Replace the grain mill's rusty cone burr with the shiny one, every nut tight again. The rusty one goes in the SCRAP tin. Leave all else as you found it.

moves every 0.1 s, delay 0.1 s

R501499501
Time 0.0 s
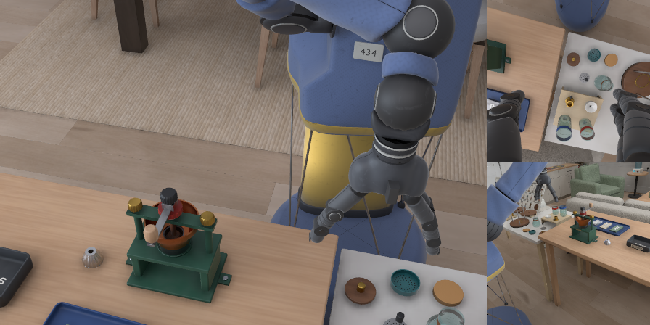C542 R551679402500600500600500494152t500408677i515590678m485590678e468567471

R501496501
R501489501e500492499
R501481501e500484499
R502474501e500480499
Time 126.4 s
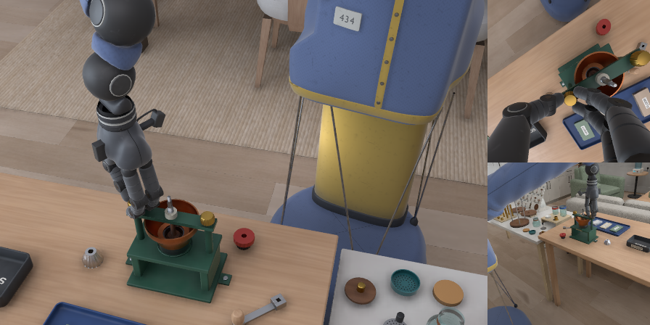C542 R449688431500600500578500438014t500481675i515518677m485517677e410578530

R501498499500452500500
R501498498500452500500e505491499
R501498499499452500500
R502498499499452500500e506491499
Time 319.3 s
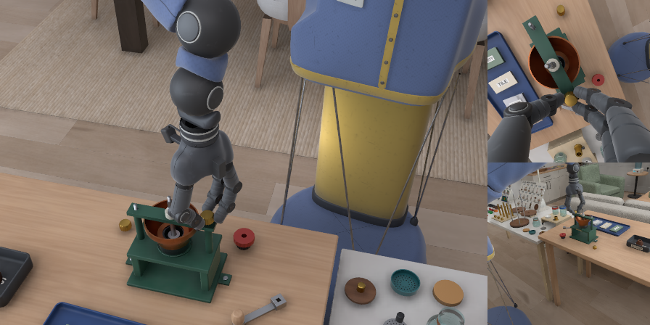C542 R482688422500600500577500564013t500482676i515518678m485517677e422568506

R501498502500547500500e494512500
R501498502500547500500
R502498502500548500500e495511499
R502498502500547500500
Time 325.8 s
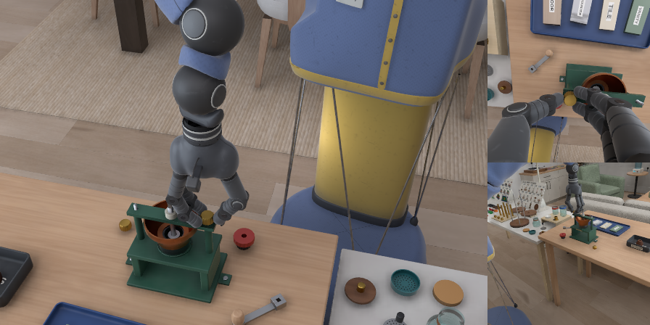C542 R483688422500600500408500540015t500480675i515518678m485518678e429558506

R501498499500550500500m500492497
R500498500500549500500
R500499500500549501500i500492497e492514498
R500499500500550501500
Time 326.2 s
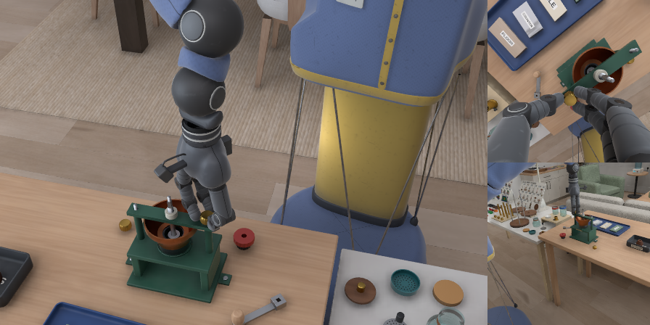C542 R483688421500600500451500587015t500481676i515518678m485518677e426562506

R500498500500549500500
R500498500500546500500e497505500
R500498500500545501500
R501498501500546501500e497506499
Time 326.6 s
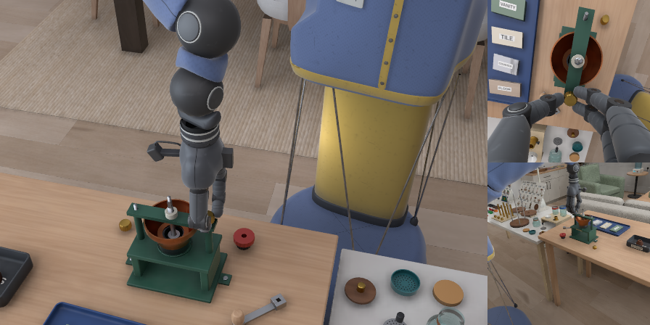C542 R482688421500600500521500598014t500481675i515518677m485518677e424566506

R500499501500548500500
R500498501500549500500e493512500
R501498501500548500500
R501498502500547500500
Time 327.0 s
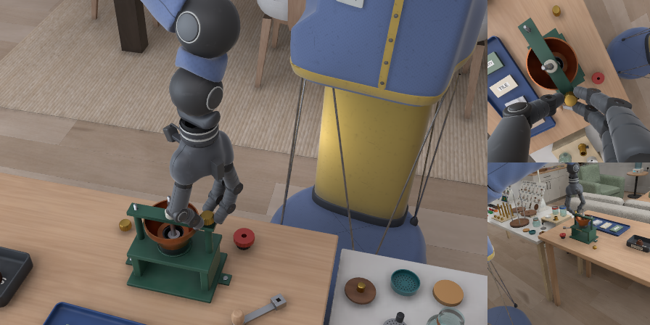C542 R482688422500600500580500560014t500481675i515518677m485518677e422569506

R501498502500547500500e495511499
R501498502500547500500
R502498502500547500500
R502498502501548500500e496510499
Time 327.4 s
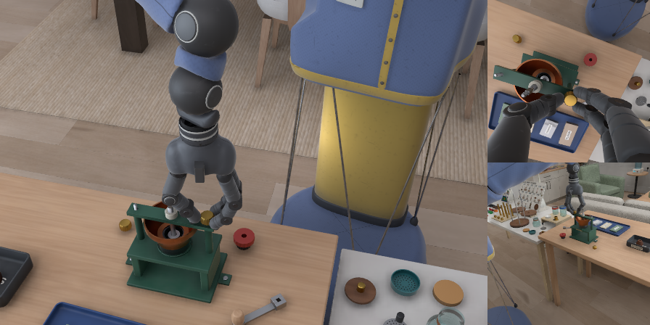C542 R481688422500600500599500484014t500481676i515517677m485518677e418575506

R502498502501547500500
R502498502500547501500
R502498502500548501500t500509497e496510499
R502498501500547500500
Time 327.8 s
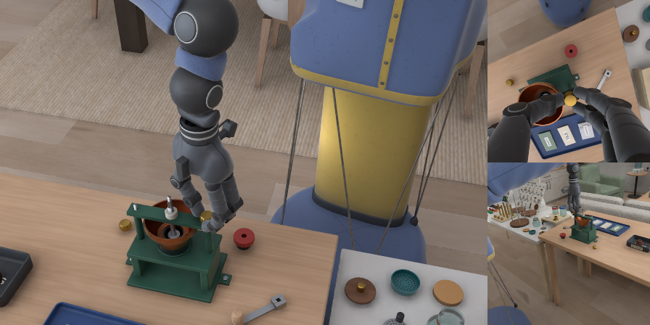C542 R482688423500600500564500423014t500481676i515517677m485518677e417579506

R503498501500546500500e497509499
R503498501500545500500
R503498501500540500500e503493500
R502498501500533500500e508478502
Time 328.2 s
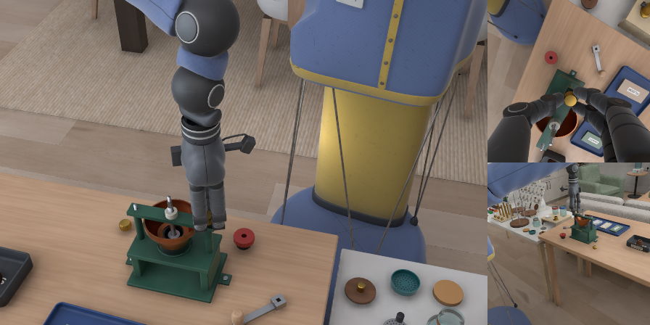C542 R482688423500600500501500400014t500481676i515517677m485518677e417580506

R502498501500523500500e509478502
R502498501500511500500
Rt500508497i500494499
Rt500509496i500493498m500491497
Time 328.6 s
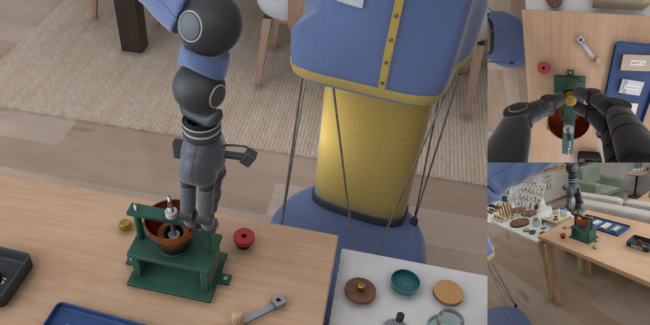C542 R483688423500600500474500403014t500481676i515517677m485518677e419573506

Rt500507497i500494498m500493498
Rt500504499i500497499m500496499
Rt500501500i500499500m500499500e502495500
Rt500499500i500501500m500501500e505489501
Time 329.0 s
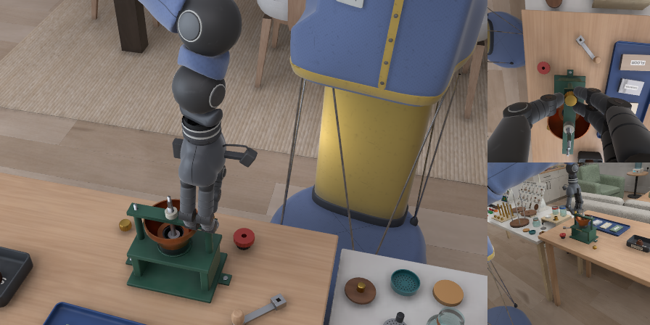C542 R482688423500600500474500403015t500481676i515518678m485518678e420572506

R502497501500499500500t500497500i500503500m500503500
R501497501500494500500t500497500i500503500m500503500e504492501
R500497500500485500500
R500497500500473500500i500502500
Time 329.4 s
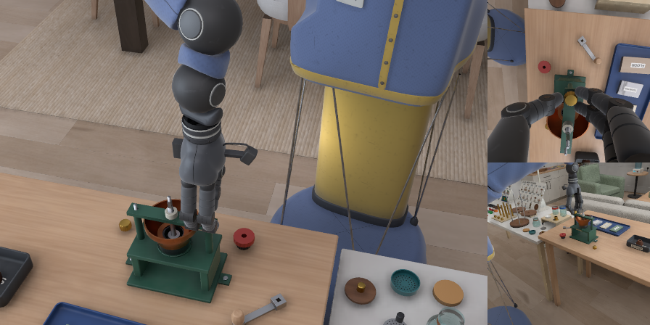C542 R482688423500600500481500402021t500478676i515521678m485521678e422569507

R500498500500462500500e503493501
R500498500500456500500t500499500m500501500
R500498500500455500500t500498500i500501500e501499500
R501499500500455500500i500501500m500501500
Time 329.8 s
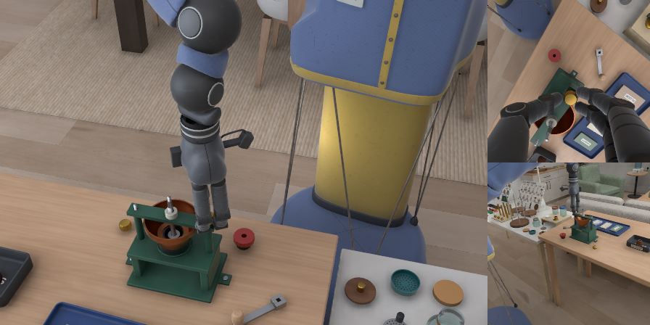C542 R482687423500600500537500407023t500477676i515522678m485522678e423565507

R500499500500454500500
R500498499500452500500e505491500
R501498499500451500500
R502498499499451500500e507489500
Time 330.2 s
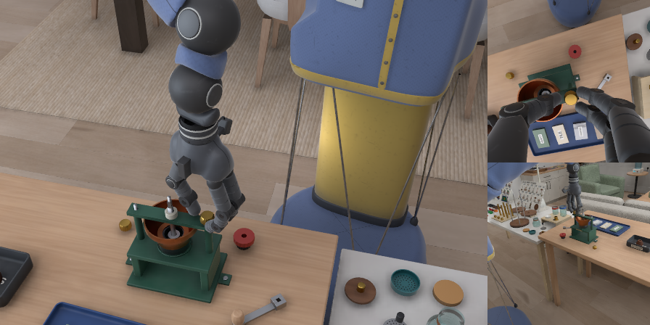C542 R482687422500600500593500462025t500476676i515523678m485523678e426561507

R501500500500451500500
R501499499500450500500e508489500
R501499499500450500500
R502498499500451500500e509488500
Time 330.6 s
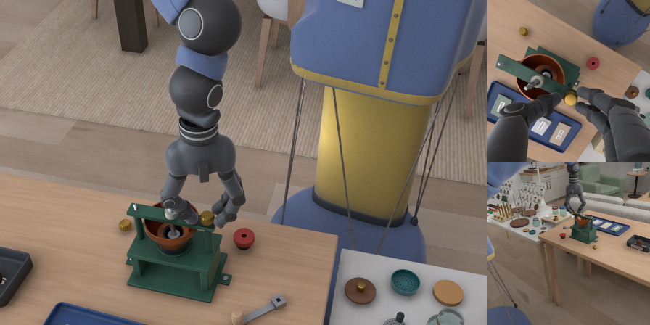C542 R482688422500600500594500535025t500476676i515523678m485523678e430556507

R502498500500451500500
R502498500500451500500e510488499
R503498499499451500500
R503498500500450500500e511488499
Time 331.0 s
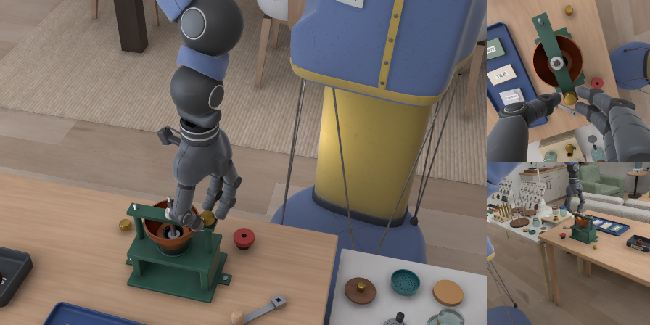C542 R482687421500600500546500589025t500476676i515523678m485523678e434550507

R502499501500450500500
R503498500500451499500e512488499
R503499501500451500500
R503498501500450500500
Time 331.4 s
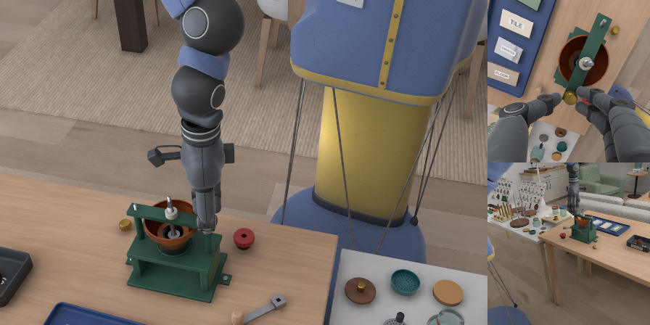C542 R483687421500600500473500596025t500476676i515523678m485523678e440544507

R502499502500450500500e513488499
R502499502500451499500
R502498502499451499500e514488499
R502498502499450500500
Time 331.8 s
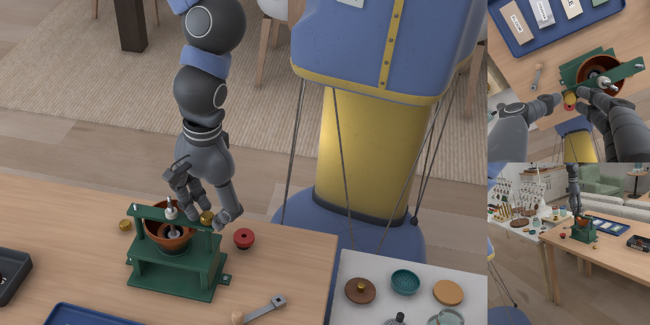C542 R483687422500600501420500561025t500476676i515523678m485523678e445540507

R501498502500450500500
R501499502500451500500e515490498
R501500502500452500500i500499500m500499500
R501499502500459500500t500504500i500495500m500495500e501501499
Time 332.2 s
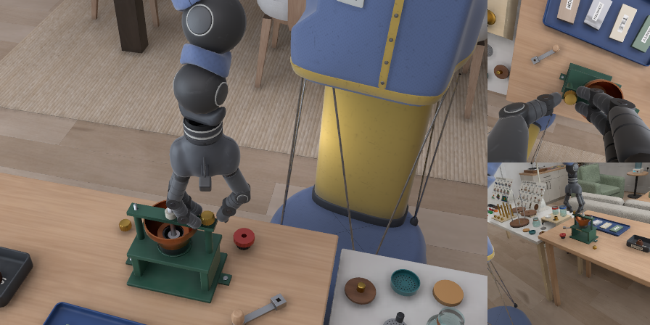C542 R483687422500600500400500490025t500476676i515523678m485523678e452533507

R501499501500467500500e484512500
R500500501500479500500i500495500m500495500e479516500
R501500501500491500500t500504501i500500499m500499500e484514499
R502500501500505500500t500502499i500497499m500498499e481518499
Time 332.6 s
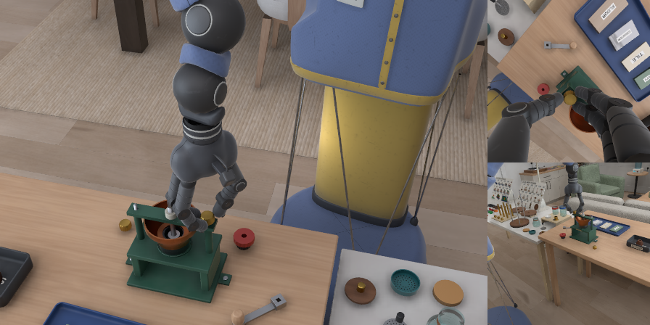C542 R483688423500600500413500450017t500479677i515520678m485518678e448537507

R503499500500517500500t500505498i500495498m500496498e472527498
R503499499500530500500t500508496i500491497m500492497e459543498
R502499499500542500500t500509496i500490496m500490496e460547497
R501499499500549500500i500490497
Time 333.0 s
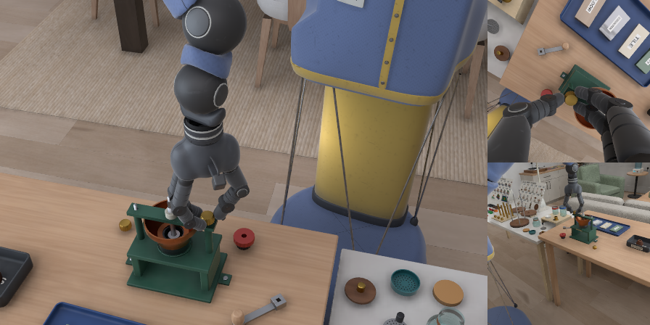C542 R483688422500600500401500489015t500481676i515519678m485518678e433551507

R502499499500551501500i500492498m500491497
R502498499500550501500
R501498499500550500500e491515498
R500499499500549500500i500492497
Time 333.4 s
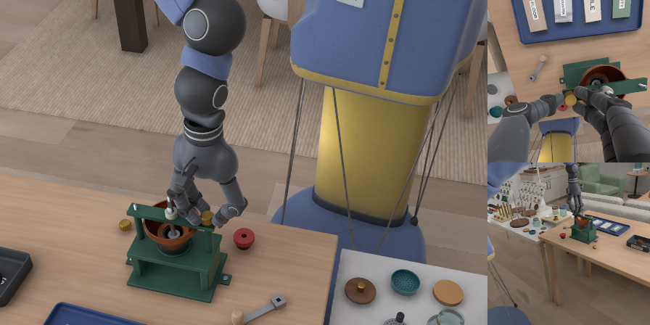C542 R483688422500600500415500553015t500481675i515518678m485518677e429557507

R501499499500550500500
R500498500500550500500e492514498
R500499500500550500500
R500498500500549500500
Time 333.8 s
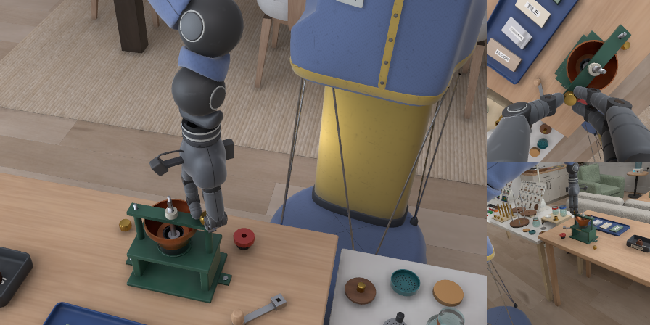C542 R483688421500600500473500596015t500481675i515518678m485517677e425563506

R500498500500547500500e497507499
R500499500500544500500e501501499
R501498501500545501500
R500498501500548500500
